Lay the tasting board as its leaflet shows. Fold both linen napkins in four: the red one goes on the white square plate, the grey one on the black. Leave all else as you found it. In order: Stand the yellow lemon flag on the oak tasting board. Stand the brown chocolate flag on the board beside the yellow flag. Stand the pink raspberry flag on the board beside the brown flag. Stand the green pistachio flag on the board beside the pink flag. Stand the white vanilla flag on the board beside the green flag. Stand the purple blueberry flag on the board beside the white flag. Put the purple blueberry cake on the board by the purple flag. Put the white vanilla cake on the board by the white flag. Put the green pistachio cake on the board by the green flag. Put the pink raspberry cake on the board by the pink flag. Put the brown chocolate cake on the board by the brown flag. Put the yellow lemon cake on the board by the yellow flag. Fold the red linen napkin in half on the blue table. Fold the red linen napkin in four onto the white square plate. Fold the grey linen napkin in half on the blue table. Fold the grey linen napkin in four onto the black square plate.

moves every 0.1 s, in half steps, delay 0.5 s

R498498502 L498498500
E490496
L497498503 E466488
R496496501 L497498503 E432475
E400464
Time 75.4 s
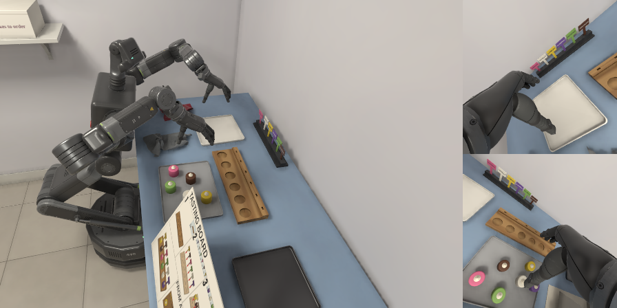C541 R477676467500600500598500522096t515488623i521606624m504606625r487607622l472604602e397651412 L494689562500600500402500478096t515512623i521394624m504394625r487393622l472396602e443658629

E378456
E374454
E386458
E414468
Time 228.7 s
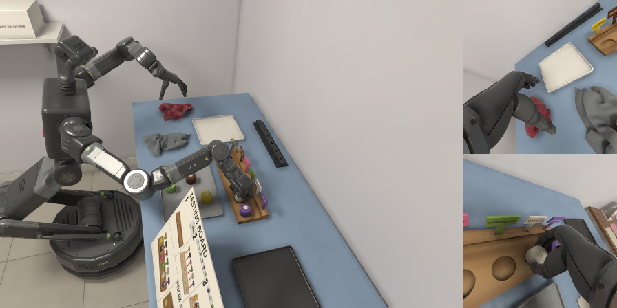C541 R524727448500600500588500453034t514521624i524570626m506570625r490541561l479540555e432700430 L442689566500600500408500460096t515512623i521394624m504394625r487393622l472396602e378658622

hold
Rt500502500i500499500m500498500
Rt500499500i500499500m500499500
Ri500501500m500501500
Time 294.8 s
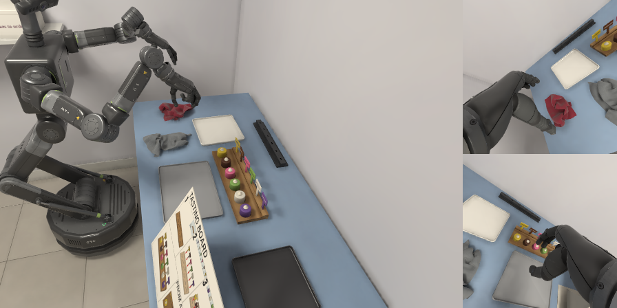C541 R465659500500600500599500516050t515514624i524579625m506579625r490541566l478539559e396662459 L428657584500600500403500474096t515512623i521394624m504394625r487393622l472396602e372645640

L499498502 E554522
E585534
E603541
E599540
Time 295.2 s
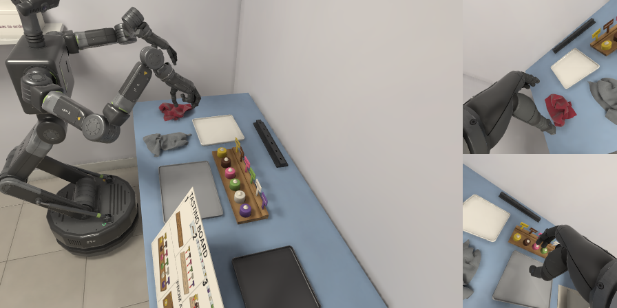C541 R465659500500600500599500516050t515514624i524579625m506579625r490541566l478539559e396663460 L428656584500600500404500474096t515512623i521394624m504394625r487393622l472396602e372646640

R496496502 E575530
hold
hold
hold
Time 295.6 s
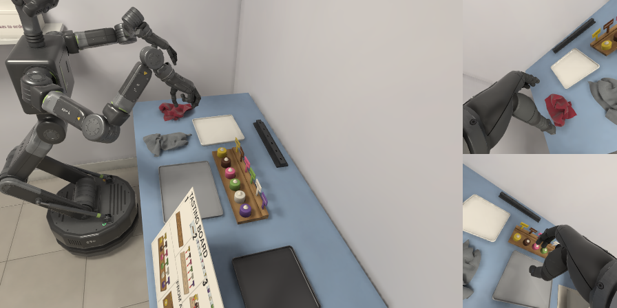C541 R465659500500600500599500516050t515514624i524579625m506579625r490541566l478539559e396663460 L428656584500600500404500474096t515512623i521394624m504394625r487393622l472396602e372646640

hold
hold
hold
hold
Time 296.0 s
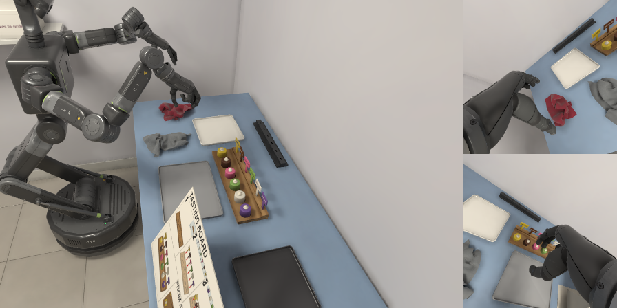C541 R464658500500600500599500516050t515514624i524579625m506579625r490541566l478539559e396663460 L428656584500600500404500474096t515512623i521394624m504394625r487393622l472396602e372646640

hold
Li501500500r500508501l500501501
Li502500500m501500500r500538496l502520507
Li502500500m502500500r502562471l505552498
Lr502551450l507561471
Lr503523453l505538452
Ll502511465
Ll500499484
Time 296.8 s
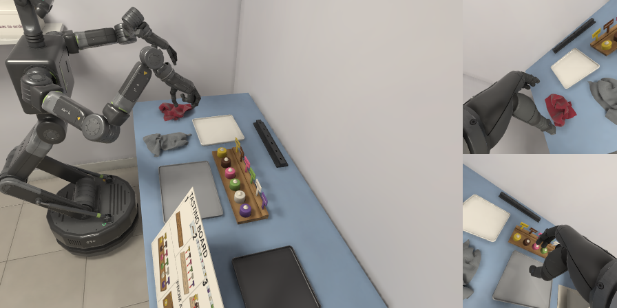C541 R465658500500600500599500516050t515514624i524579625m506579625r490541566l478539559e396663460 L428656584500600500404500474096t515512623i522395624m504394625r487400622l472397603e372646640

Lr500500498
L500506506500498500500t500495501i500509501m500506500r500500499l500500497
L506522516500492500500t500489501i500514501m500511500e494498513
L513538526501486498500t500489501i501513500m500512500e490492522
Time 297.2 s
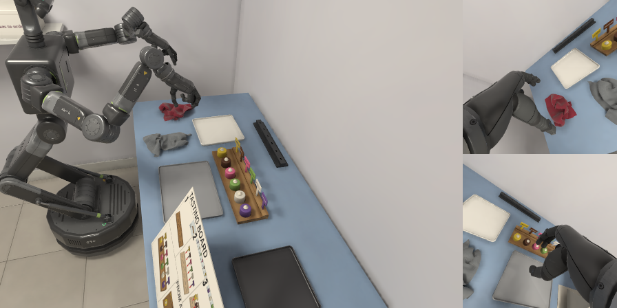C541 R464658500500600500599500516050t515514624i524579625m506579625r490541566l478539559e396663460 L428656584500600500404500474096t515512623i523394624m506394625r490460571l479462568e372646640

L516546533501484498500t500488500i501511500m500512500e486490527
L519552536501482498500t500488500i500505500m500511500e490506522
L522558539501480498500t500494500i500505500m500505500e494522515
L524566542500478500500t500499500i500501500m501500500
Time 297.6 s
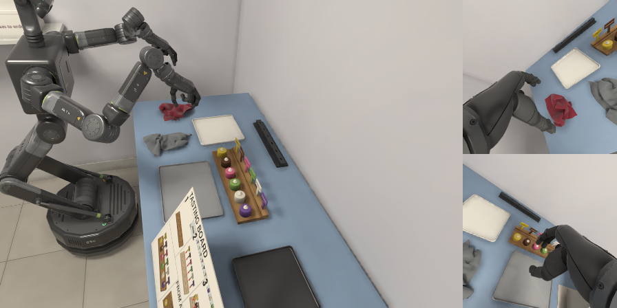C541 R464658500500600500599500516050t515514624i524579625m506579625r490541566l478539559e396663460 L429658585500600500404500473095t515509624i523401625m506398625r490460567l478461560e372646640

L525568544501478498500t500490500i500506500m500505500r500500498l501500499
L527570547501476498500t500498500i500501500m500502500r500500499l501500500
L528572549501476498500t500492500i500504500m500505500
L528572549501476498500t500503500i500498500m500499500r500500501
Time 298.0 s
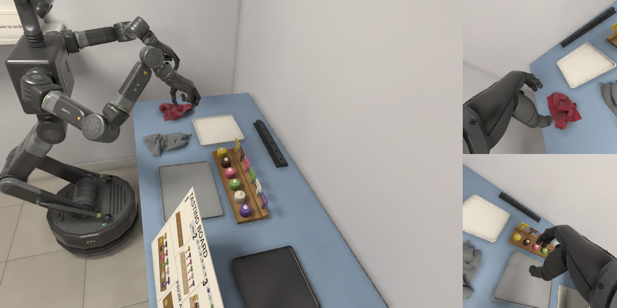C541 R464658500500600500599500516050t515514624i524579625m506579625r490541566l478539559e396663460 L433668591501600501408501461065t515493624i524414625m506413625r490460566l478461560e370645645

L527572547501476498500m500499500
L525568544501476496500e501528496
L525566544503476497500e502524494
L524562542502478499500
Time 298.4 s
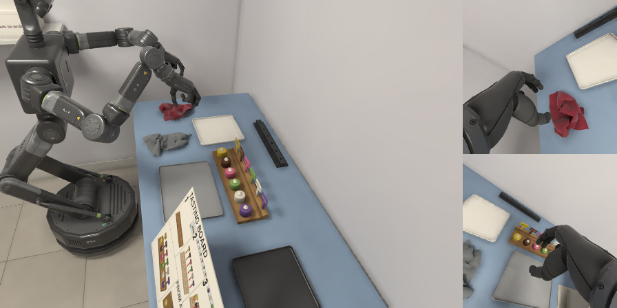C541 R465658500500600500599500516050t515514624i524579625m506579625r490541566l478539559e396663459 L439682600501600501416501447056t515488624i524417625m506416625r490460565l479461559e369653647

L521556537501482498500
L518550534501484498500
L514542531501484498500
L509530521501488498500
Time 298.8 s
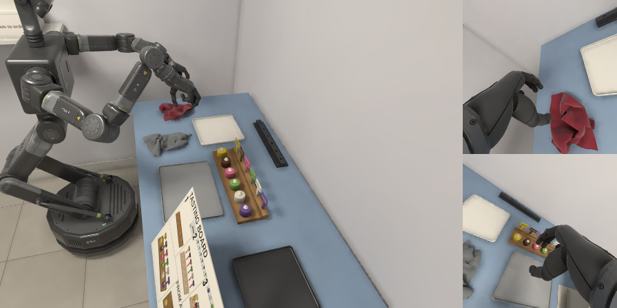C541 R465658500501600500599499516050t515514624i524579625m506579625r490541566l478539559e396663459 L445698610502600502426503433059t515490624i524416625m506415625r490460566l479461560e368660647

L503514511
hold
hold
hold
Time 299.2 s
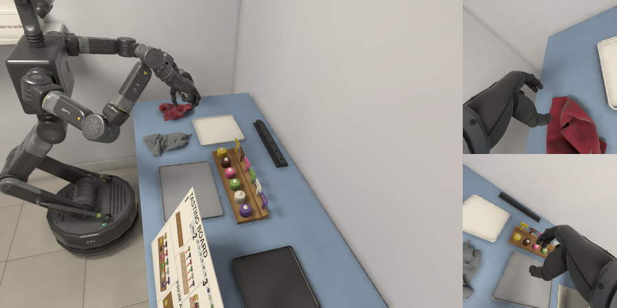C541 R465658500500600500599500516050t515514624i524579625m506579625r490541566l478539559e396663459 L450709617502600503435504424060t515490624i524416625m506415625r490460566l479461560e369665645

hold
L498496501
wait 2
L496496501
hold
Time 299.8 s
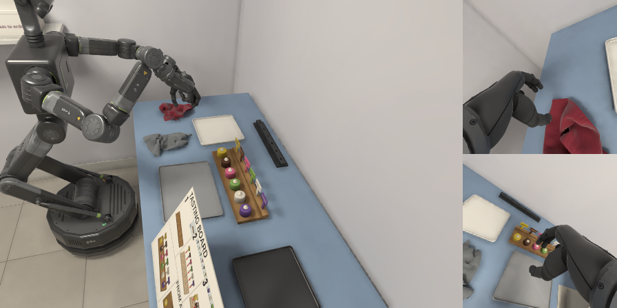C541 R465658500500600500599500516050t515514624i524579625m506579625r490541566l478539559e396663459 L451712619503600503439504421060t515490624i524416625m506415625r490460566l479461560e369667644

hold
L502516509500502500500t500495500i500505500m500505500
L505536518500504500500
L506554524500504500500t500495500i500505500m500505500
L508556525500506500500t500496500i500504500m500504500e493520502
L506556522t500493499i500504500m500504499r500500499
L505544518498504499500t500499500i500502500m500502500r499500500
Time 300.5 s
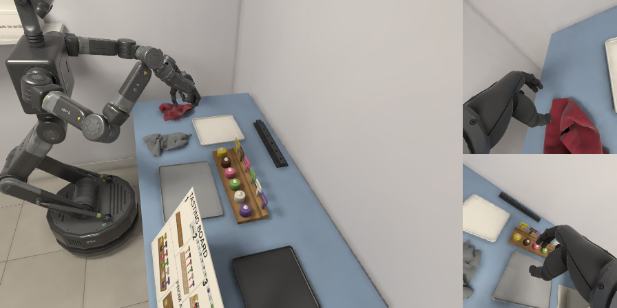C541 R464658500500600500599500516050t515514624i524579625m506579625r490541566l478539559e396663459 L451712619503600503438504421060t515490624i524416625m506415625r490460566l479461560e369667645

L501532511t500494499i500504499m500504499
L500520506t500501500i500499500m500500501
L498516501501500498500i500499500m500499500
L498518501r501500500
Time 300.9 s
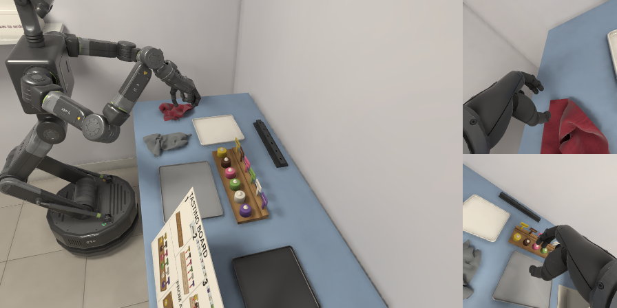C541 R465658500500600500599500516050t515514624i524579625m506579625r490541566l478539559e396663460 L452722623502600503436504423048t515485625i524422625m506422625r490460566l479461560e368672645

L498518501
L498516501
L498516501
L498512501
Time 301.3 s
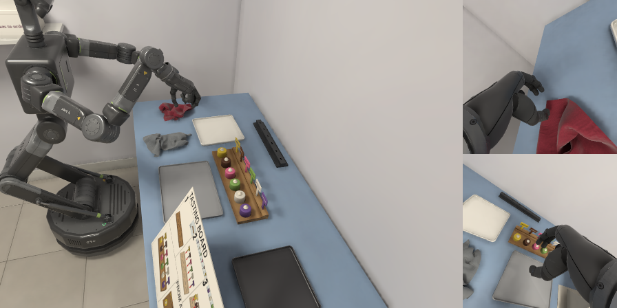C541 R465658500500600500599500516050t515514624i524579625m506579625r490541566l478539559e396663459 L454729625502600502435503424039t515480624i524426625m506425625r490460566l479461560e367675645

L498506499
hold
hold
L498500501
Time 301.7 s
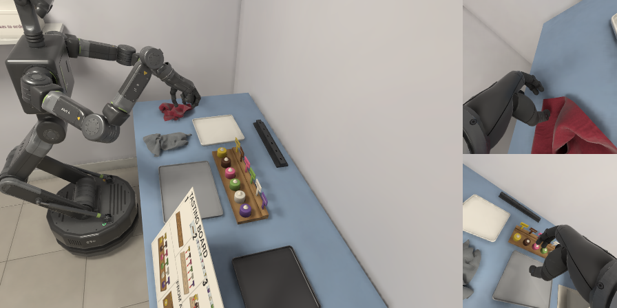C541 R465658500500600500599500516050t515514624i524579625m506579625r490541566l478539559e396663459 L454734625503600503435504424043t515482624i524424625m506424625r491460566l479461560e366677644

Lt500498500i500502500m500502500
Lt500496500i500505500m500504500
Lm500504500
Lt500496500i500504500m500504500
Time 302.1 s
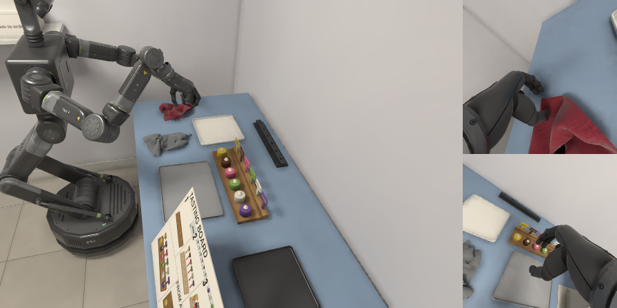C541 R464658500500600500599500516050t515514624i524579625m506579625r490541566l478539559e396663459 L454735625503600503435504424043t515482624i524424625m506423625r491460566l479461560e366678644

Lt500496500m500504500
Lt501493499i499503499m500503499r499500499l500500499
Lt501500500i500501500m500501500r499500500l499500500
Lt501495500i500503500m500503500l500499500
Lt502484496i499508499m500508498r500500498l500499498
Lt500498500i500501500m500501500r501500500l501500500
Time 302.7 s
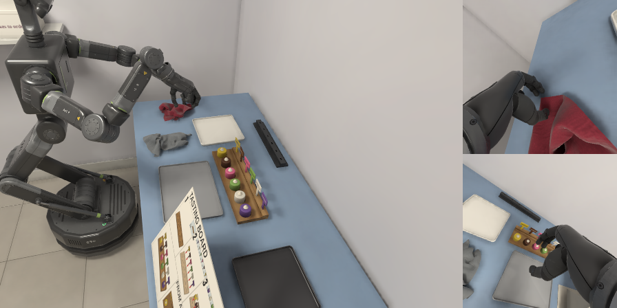C541 R464658500500600500599500516050t515514624i524579625m506579625r490541566l478539559e396663459 L454735625503600503435504424035t515479624i524429625m506428625r491460566l479461560e366678644

Lt499504501i500500501m500500501r500500501
Lt499504503i501502501m500502502
hold
Lt500497501i500505500m500505500
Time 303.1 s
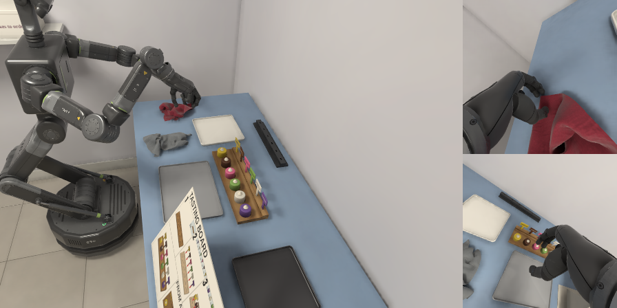C541 R464658500500600500599500516050t515514624i524579625m506579625r490541566l478539559e396663459 L454735625503600503435504424028t515475624i524432625m506431625r490460566l478461559e366678644

Lt500495500i500505500m500506500
Lt500494500i500505500m500505500
Lt500495500i500506500m500505500
Lt500495500i500506500m500506500
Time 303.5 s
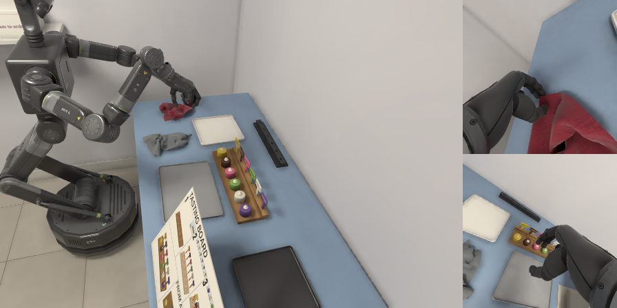C541 R465658500500600500599500516050t515514624i524579625m506579625r490541566l478539559e396663459 L454735625503600503435504424020t515470624i523435626m506435625r490460566l479461559e366678644

Lt500495500i500506500m500506500
Lt500494500i500506500m500506500
Lt500493499i500507498m500506499
Li499504499m500503499
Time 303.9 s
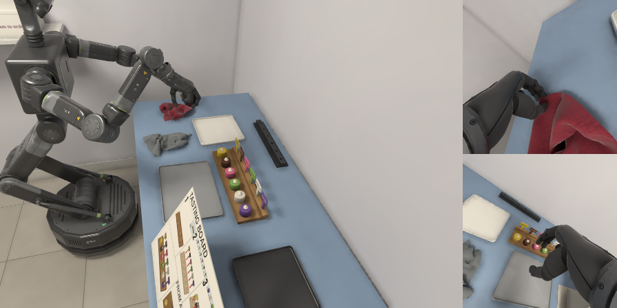C541 R464658500500600500599500516050t515514624i524579625m506579625r490541566l478539559e396663459 L454735625503600503435504424009t515465625i524442626m506442626r490460566l479461559e366678644

Lt501482494i497509497m499509495r500500498l500500499
Lt503468486i495515494m498516491r500500497l500500497
Lt505460479i493520491m498520488r500500497
Lr500500497l501499497
